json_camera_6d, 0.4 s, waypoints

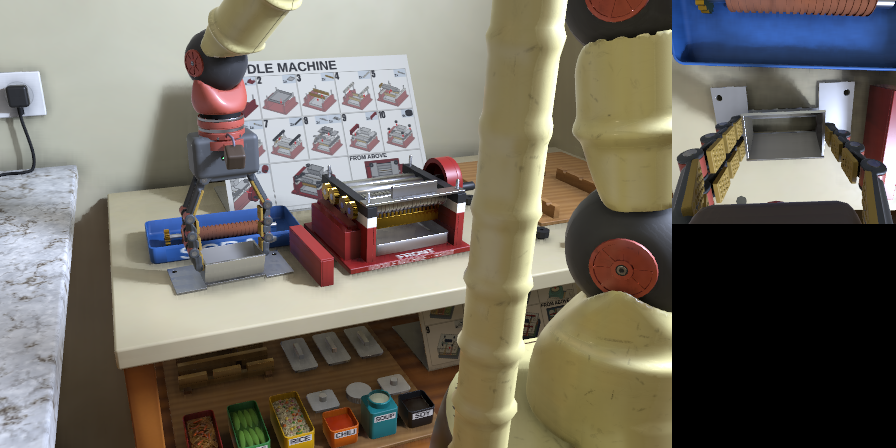R -158 39 922, 0 93 37, 92 -15 37, 89. Camera 432, 0 -92 -38
{"arm": {"position": [-0.158, 0.039, 0.922], "rotation": [-0.400, -0.338, 0.852, 0.917, -0.151, 0.370], "gripper": 0.089}}

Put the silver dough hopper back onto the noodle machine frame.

{"arm": {"position": [-0.134, -0.061, 0.900], "rotation": [-0.400, -0.338, 0.852, 0.917, -0.151, 0.370], "gripper": 0.078}}
